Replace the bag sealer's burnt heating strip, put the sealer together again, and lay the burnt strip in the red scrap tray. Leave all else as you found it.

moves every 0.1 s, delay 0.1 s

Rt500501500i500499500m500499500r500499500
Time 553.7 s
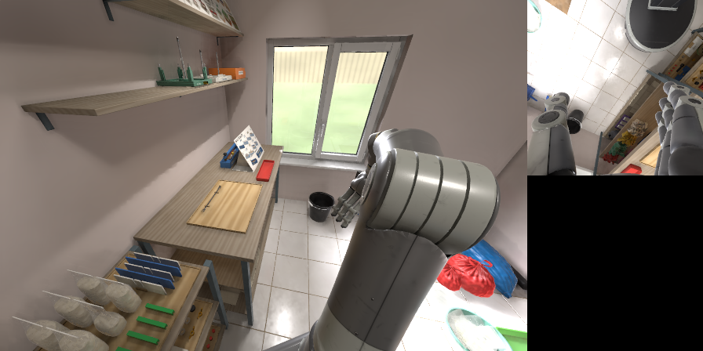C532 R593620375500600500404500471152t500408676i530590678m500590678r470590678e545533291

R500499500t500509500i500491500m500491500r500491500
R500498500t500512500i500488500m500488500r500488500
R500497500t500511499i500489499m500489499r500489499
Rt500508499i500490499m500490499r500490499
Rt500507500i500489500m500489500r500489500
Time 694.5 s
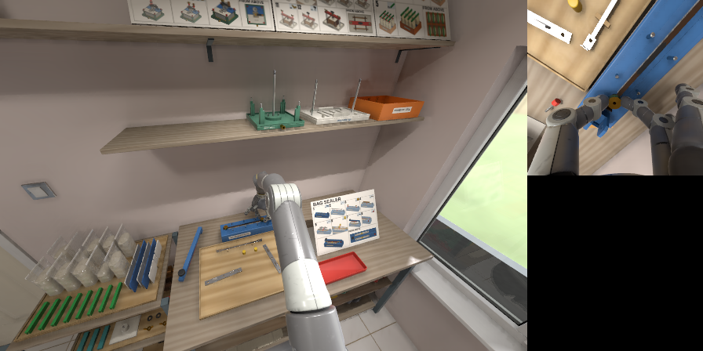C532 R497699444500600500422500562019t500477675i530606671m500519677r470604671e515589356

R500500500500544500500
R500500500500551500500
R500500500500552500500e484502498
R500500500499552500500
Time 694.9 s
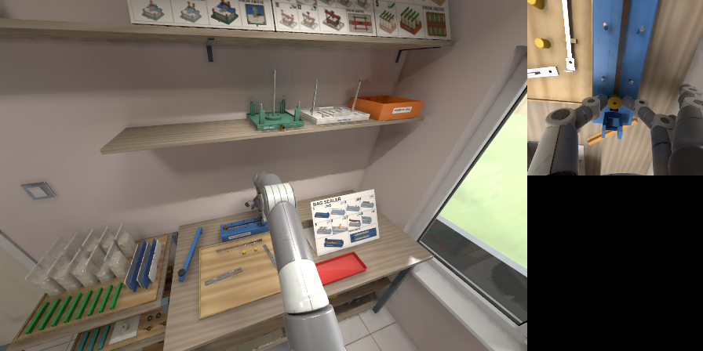C532 R497699445500600500476500597022t500476675i530610669m500521677r470607669e511589355

R500500500499549500500i500514488m500498500r500517488
R500500500500530500500t500508498i500509493m500487496r500512492
R500499500501505500500t500515495i500500499m500477491r500501499
R500499499500477500500t500517494i500492506m500474489r500492506
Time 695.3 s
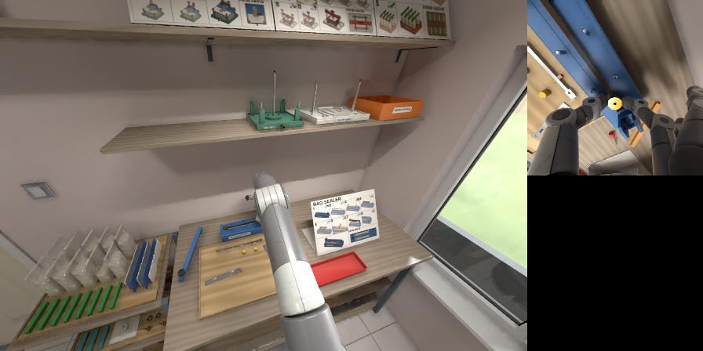C532 R497699445500600500532500595019t500477675i530619662m500520677r470619662e506590355

R500499499500456500500m500476490r500492506
R500499500500449500500t500514495i500492505m500478491r500492505
R500499500500451500500t500512496i500492505m500482493r500492505
R500499500500469500500t500511496i500492505m500483494r500492505
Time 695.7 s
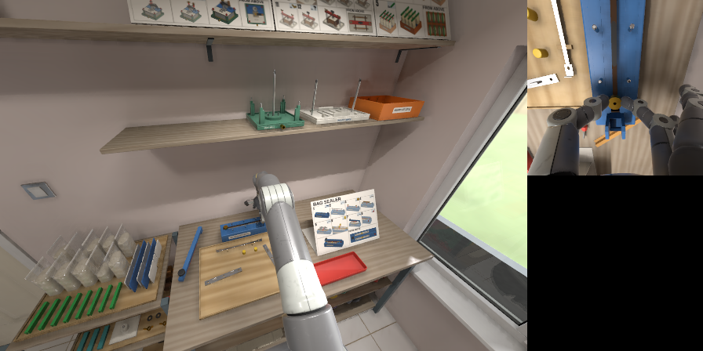C532 R497699444500600499469501595017t500478675i530608669m500519677r470608669e509589355

R501499500500489500500t500510497i500492505m500485495r500492505
R500500500t500509497i500491504m500486495
Rt500506498i500493503m500491497r500496502
R500500500500498500500t500502499m500496499r500499500
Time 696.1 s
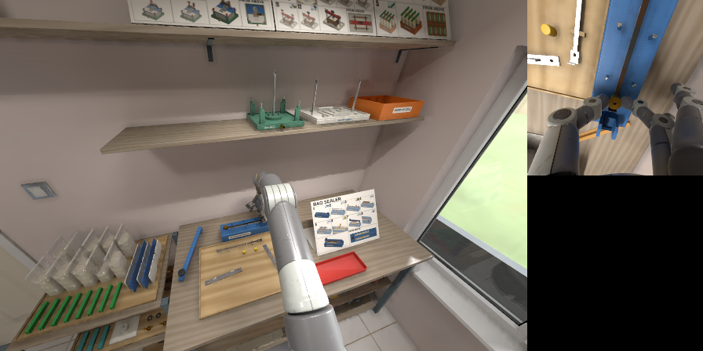C532 R497698444500600500452500588018t500478675i530598675m500519677r470600675e511589356

R500500500500481500500i500503499r500502499
R500500500500462501500i500504498m500497499r500502498
R501500500500469501500t500502500i500501499m500499500r500501500
R501500501500490500500t500501500i500498501m500501500r500498501
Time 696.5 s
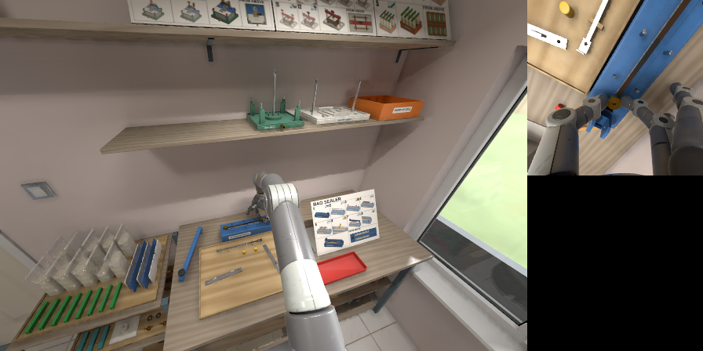C532 R497698444499600500424500565020t500477675i530599674m500520678r470600674e513589356

R500500500500517499500t500499500m500502500
R500500500500540500500t500498500i500498501
R499500500500550500500
R500500500500552500500
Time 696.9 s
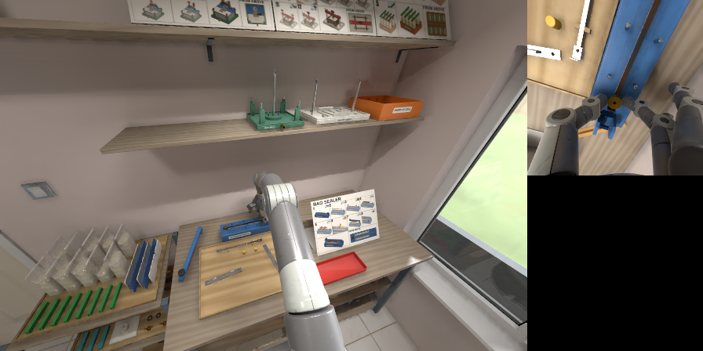C532 R497698445500600500452500588024t500475676i530597675m500522678r470599675e512589356

R499500500500552500500
R500500500500552500500t500501500i500523486m500499500r500518488
R500500500500536500500t500502499i500528482m500497499r500526482
Rt500501500i500524484m500500501
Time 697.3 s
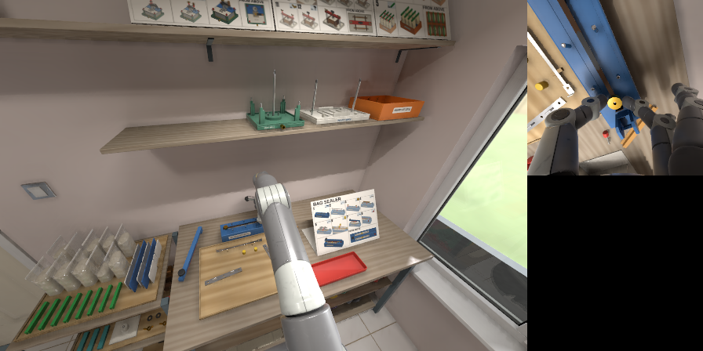C532 R497698445500600500531500595023t500475676i530614665m500522678r470613666e506590355

R500500499500485500500t500503499i500510492m500495499
R501500499500461500500t500509497i500497502m500486495r500497502
R501499500500450500500t500513496i500493506m500479492r500492506
R500499500500449500500t500512496i500492506
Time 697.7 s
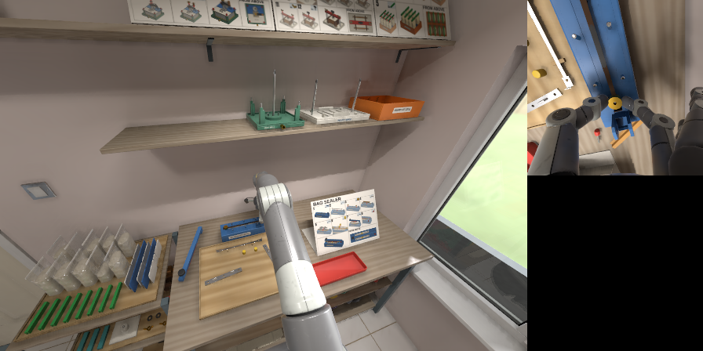C532 R497699444500600500494500600019t500478675i530621660m500520677r470621660e508589355

R500499500500449500500t500513496i500492506m500480492r500492506
R500499500500449500500t500511496i500492506m500483493r500492505
R500499500500462500500t500506498i500499501m500491497r500498502
R500499500500483500500t500499500i500505497m500499500r500504497
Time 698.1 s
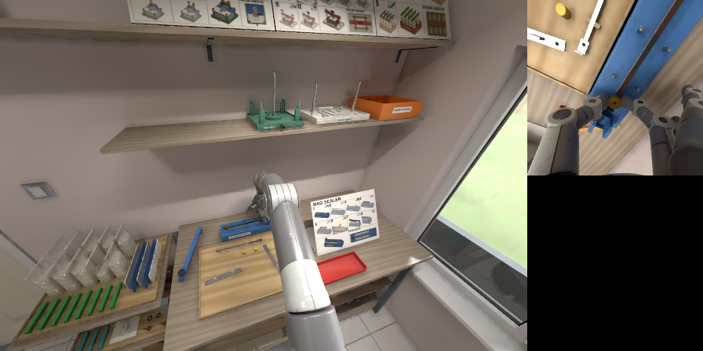C532 R497699444500600500426500567018t500478675i530612667m500519677r470611667e513589356

Rt500498500m500501500
R500500500500501500500t500497500m500503500
R500500500500514500500t500497500m500503500
R500500500500534500500
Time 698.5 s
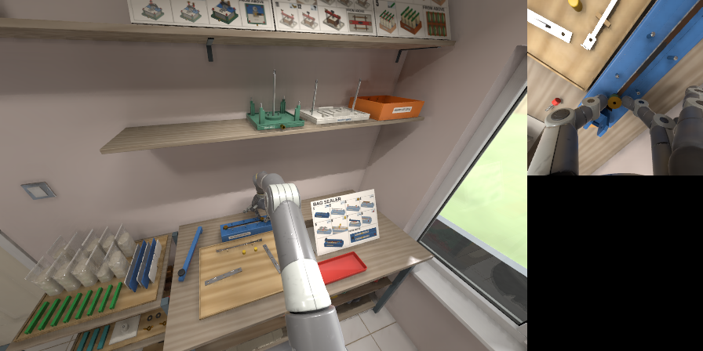C532 R497698445500600500423500564023t500475675i530618663m500521678r470616663e514589356

R500500500500547500500t500499500i500502498m500503500r500503498
R500500500500551500500t500499500i500504496m500503500r500505496
R500500500500552500500i500505495r500506495
R500500499500553500500t500499500i500505496r500505496
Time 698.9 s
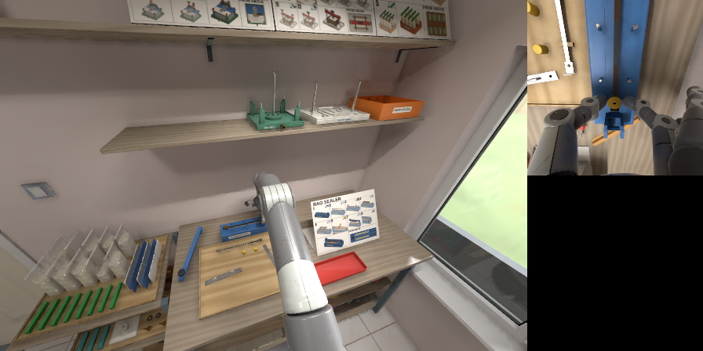C532 R497698445500600500484500599028t500473675i530620661m500525678r470620661e510589355

R499500499500542500500t500504500i500504497m500495500r500504497
R500500500500520500500i500502498m500495500
hold
R500500500500499500500t500504501m500501500
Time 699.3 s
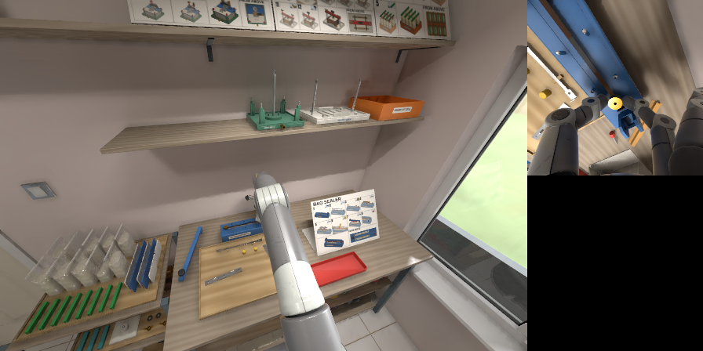C532 R497698445500600500533500594022t500476675i530622660m500522678r470625657e506590354

R500500500500488500500t500502499m500495498
R500500500500468500500t500508497i500501499m500484494r500494505
R501500500500453500500t500514494i500498502m500474489r500493506
R501499500500449500500t500517493i500494504m500473488r500492506
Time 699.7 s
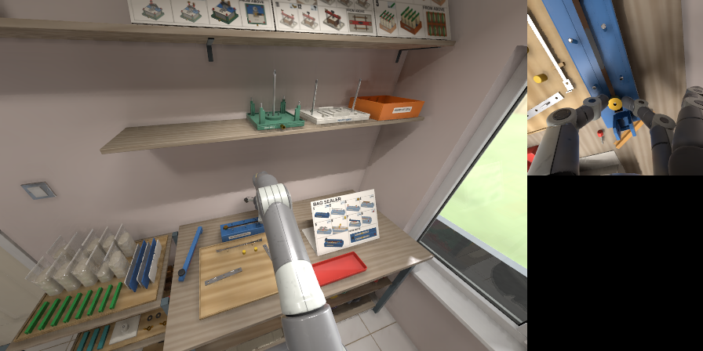C532 R497699444500600500500500600019t500477675i530619662m500520677r470622659e507590355

R502499500500449500500t500518493i500493505m500473489r500492506
R502499500500449500500i500494505m500474489r500492506
R502499501500456500500t500517493i500492505m500475489r500492505
R502498502500476500500t500516494m500476490r500492505
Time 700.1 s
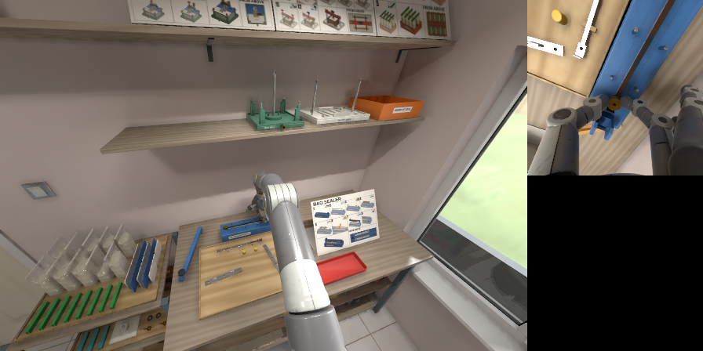C532 R497699444500600499424500566017t500477675i530611669m500518677r470611667e514589356

R501498502500493500500i500498501m500477490r500492505
R501497502i500504497r500492505
R501496502t500515494m500478491r500492505
R501496502501501500500r500492504
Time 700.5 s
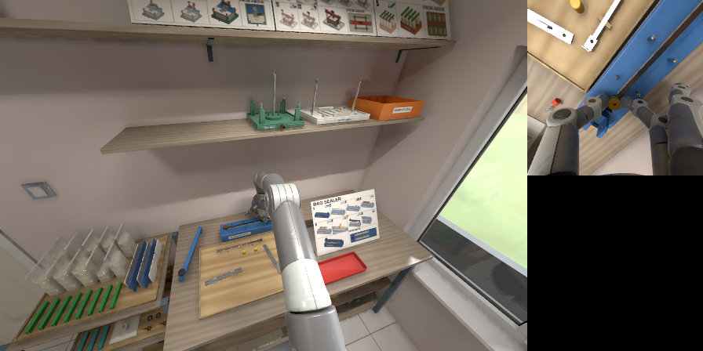C532 R497698444500600499420501560018t500477675i530602674m500518677r470601673e514589356

Rm500479491
hold
Rr500498501
Rm500480492
hold
R501497502t500514495
R501499502
R501500502t500509497i500504498m500487495
R501500502500501500500t500502499i500501499m500497499
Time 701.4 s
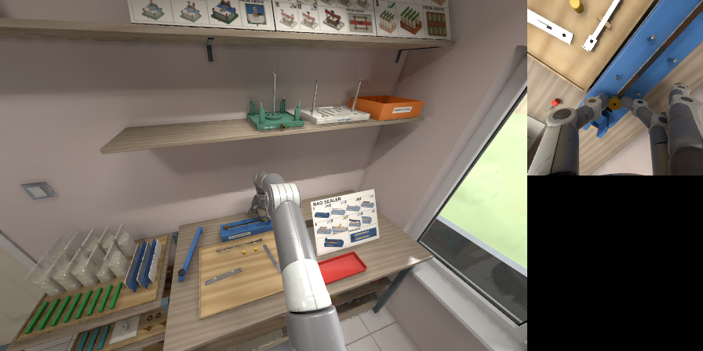C532 R497699444500600500420500560018t500477675i530602674m500519677r470595676e514589356

R501500502500502500500t500499500i500499500m500501500
Rt500498500i500499501m500502500
R501500501500508500500t500497500m500503500
R501500501500528500500t500497500m500503500
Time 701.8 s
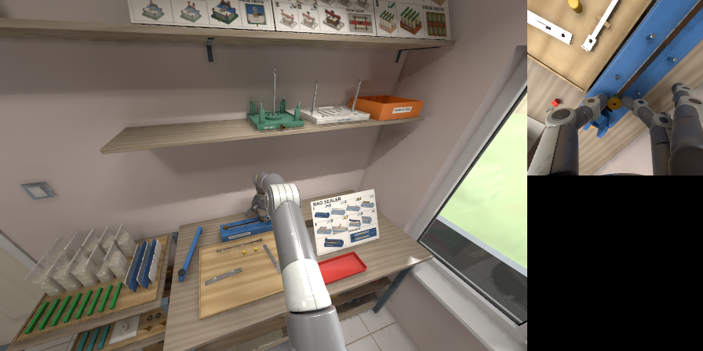C532 R497698444500600500422500563023t500475676i530602674m500521678r470595676e514589356

R500500500500545500500i500503498m500504500r500506497
R499500500500551500500t500499500i500508495r500511494
R499500500500551499500i500512492r500517490
R500500499500551500500i500515489r500518488
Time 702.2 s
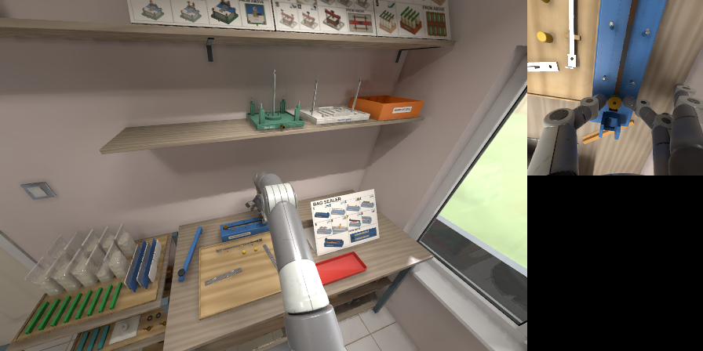C532 R497698445499600500469500595029t500472676i530605672m500525678r470600674e511589355

R500499500500548500500t500504500i500515488m500495500r500520486
R500499500500528500500m500495500
Rt500504500
R501500500500499500500t500504500m500496500
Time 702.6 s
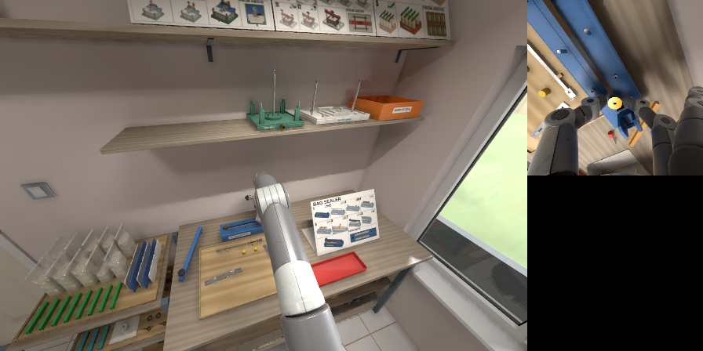C532 R497698445500600500533500595024t500475676i530622659m500522678r470623658e506590355

R501500500500493500500t500502500m500496499r500499500
R500500500500475500500t500508497i500497503m500485494r500497502
R500500500500457500500t500515494i500493506m500476489r500494505
R500500499500449500500i500491508r500494505
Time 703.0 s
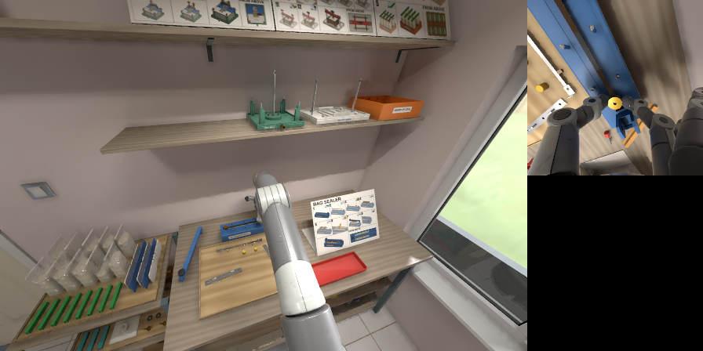C532 R497699445500600500516500599019t500477676i530624658m500520678r470620661e507589355

R500499500500449500500t500515494i500492506m500477491r500494504
R500499500500449500500t500515494i500491506r500495503
R500500500500452500500t500516494i500494504m500476490r500496503
R500499500500470500500t500515494i500498501r500493504
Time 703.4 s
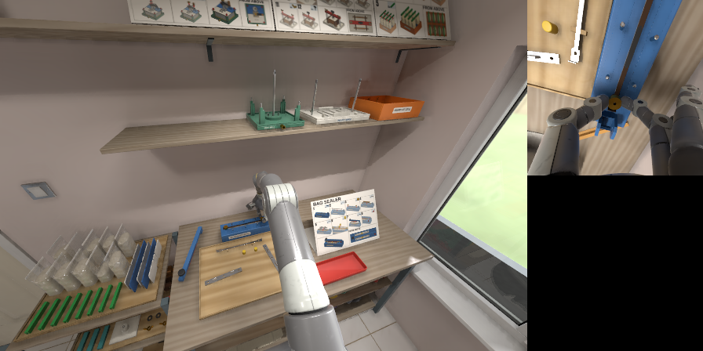C532 R497698444500600500440500580017t500478675i530610669m500519677r470611668e513589356

R500498500500489500500t500515495m500478491r500493504
R500498500t500514495r500497502
R500498500m500479491r500495502
Ri500505497r500496502
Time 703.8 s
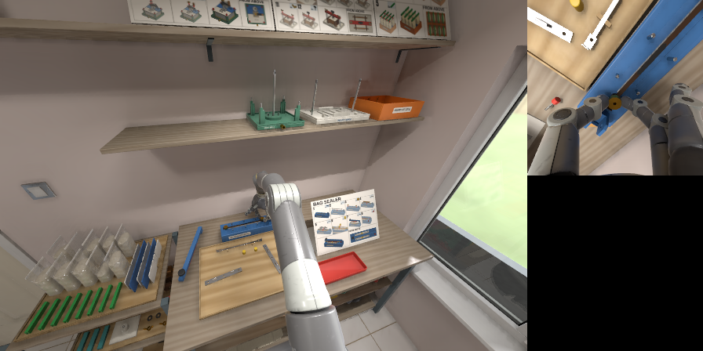C532 R497698444500600500420500560017t500478675i530603674m500519677r470604672e514589356

Rt500513495m500480492
Rr500496502
hold
hold
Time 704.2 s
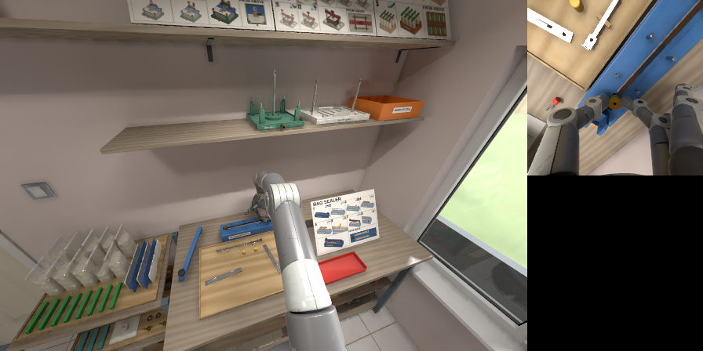C532 R497698445500600500420500561017t500478675i530607671m500519677r470599675e514589356

R500496500r500497501
R500492500
R500487500
R500485500
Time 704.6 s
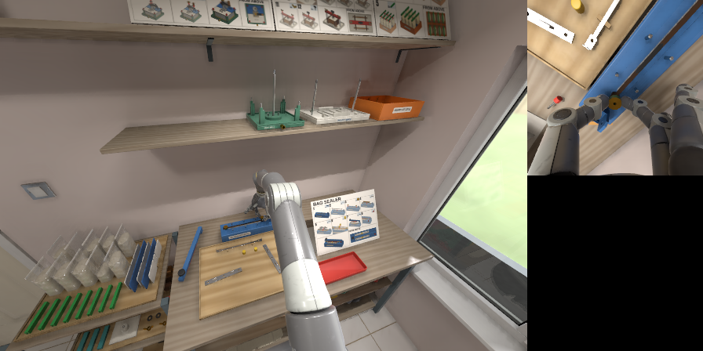C532 R497695444500600500420500561017t500478675i530608671m500519677r470595676e514588355

R501490500
hold
hold
hold
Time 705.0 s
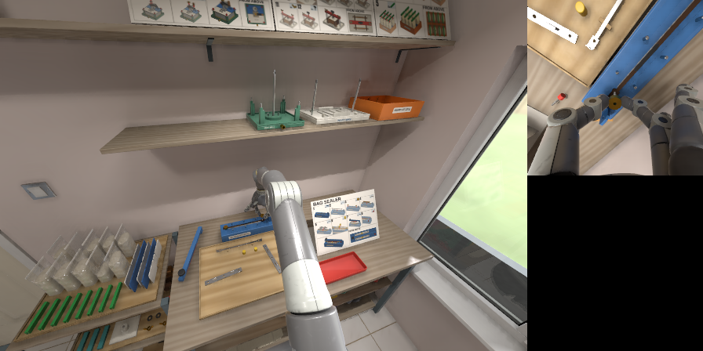C532 R497692445500600500420500561017t500478675i530608671m500519677r470595676e515586355

R501487492500496500500
R504477483500490500500
R508480470501482501500
R511493459500476501500
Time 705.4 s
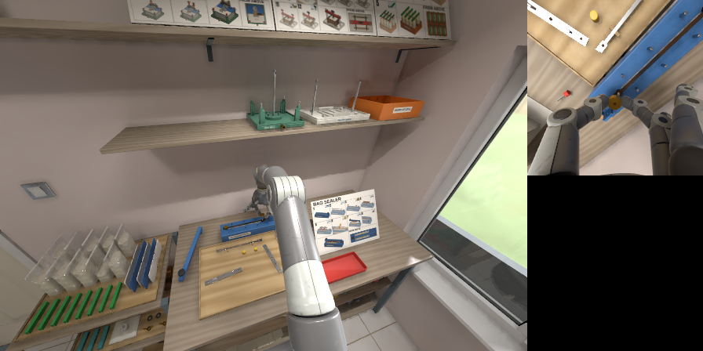C532 R499686439500600500414500551017t500478675i530608671m500519677r470595676e516579352

R511499453500473500500
R511500452500471500500
R512499451499471501500
R513500452499471501500
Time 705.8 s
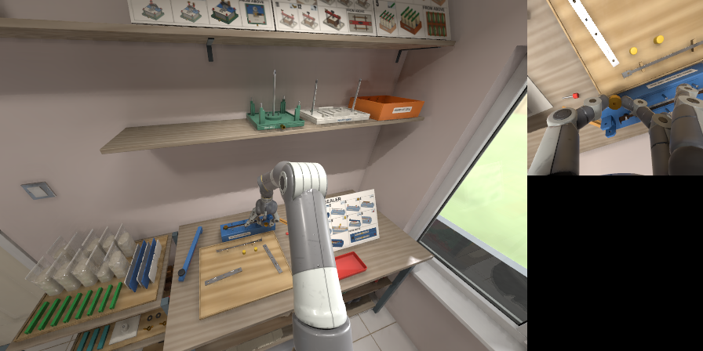C532 R504685419499600501401499511017t500478675i530608671m500519677r470595676e524562340

R512504454499472500500
R511509456499474500500
R509517463499478500500
R508523471499483501500
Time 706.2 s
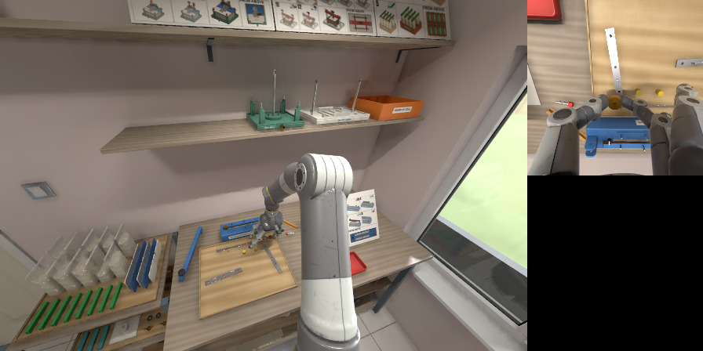C532 R509688398498600500405498469017t500478675i530608671m500519677r470595676e531552330

R505528480499488501500
R503530488499493500500
R501529494500497500500
R501524497500499500500
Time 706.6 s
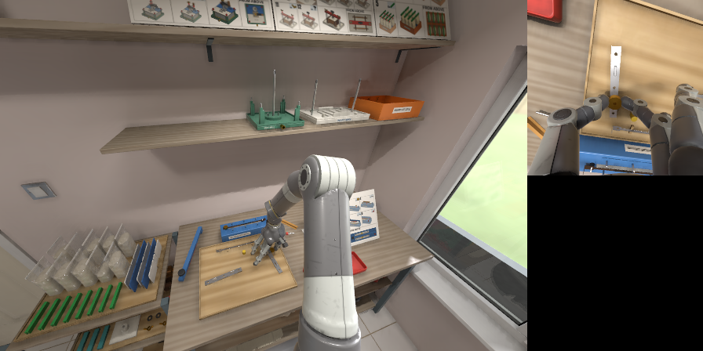C532 R511701390497600499412497453017t500478675i530608671m500519677r470595676e534554332

R501514499
hold
hold
hold
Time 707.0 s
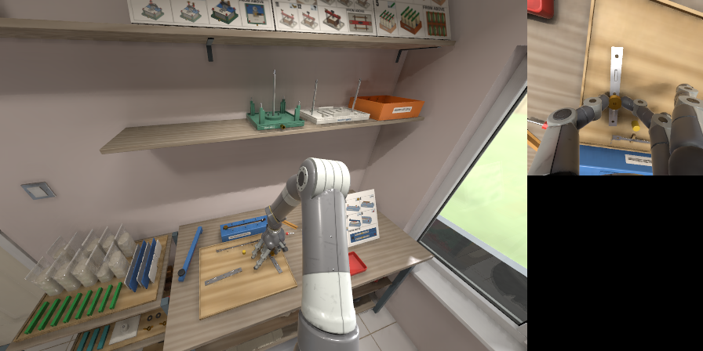C532 R511706390497600499412497453017t500478675i530608671m500519677r470595676e534557336

hold
R499506500
R499511500501499500500
R500511500
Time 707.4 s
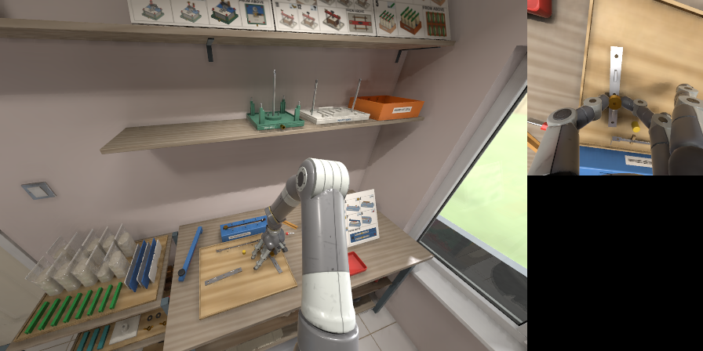C532 R511708390497600499412497453017t500478675i530608671m500519677r470595676e534558337

R500509500500500500500
R500508500
R500508500t500509497m500486495r500499500
R500505500t500503499m500495498r500499500
